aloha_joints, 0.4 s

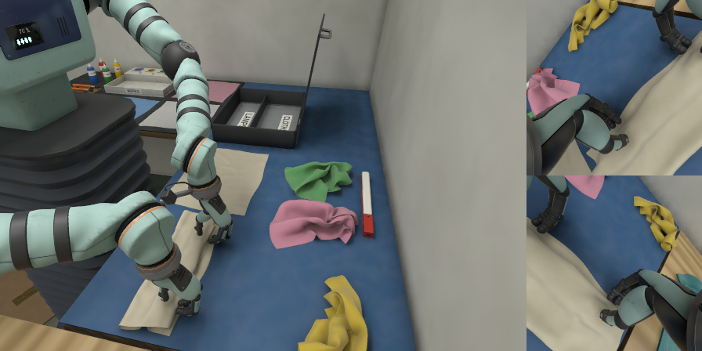R joints 33 47 -49 88 73 -84 64, 425 -260 25, -46 0 -89, 89 1 -46, 18, tips 13 24 104, 17 53 105, 3 56 105. L joints 62 -2 -76 51 75 -82 93, 419 -96 24, -46 0 -89, -89 -1 46, 19, tips 13 -24 104, 18 -55 105, 4 -57 105. Torso joints 355. Base. Camera 662 -528 527, -21 79 -58, 97 25 0
[1.081, -0.034, -1.331, 0.884, 1.301, -1.439, 1.626, 0.24, 0.013, -0.024, 0.104, 0.018, -0.055, 0.105, 0.004, -0.057, 0.105, 0.569, 0.814, -0.858, 1.538, 1.269, -1.469, 1.124, 0.22, 0.013, 0.024, 0.104, 0.017, 0.053, 0.105, 0.003, 0.056, 0.105, 0.355, 0.000, 0.000, 0.000]

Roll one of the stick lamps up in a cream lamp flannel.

[1.081, -0.034, -1.331, 0.885, 1.299, -1.439, 1.627, 0.27, 0.013, -0.022, 0.104, 0.018, -0.057, 0.105, 0.004, -0.055, 0.105, 0.569, 0.813, -0.858, 1.537, 1.268, -1.468, 1.124, 0.27, 0.013, 0.024, 0.105, 0.018, 0.057, 0.105, 0.003, 0.056, 0.105, 0.355, 0.000, 0.000, 0.000]
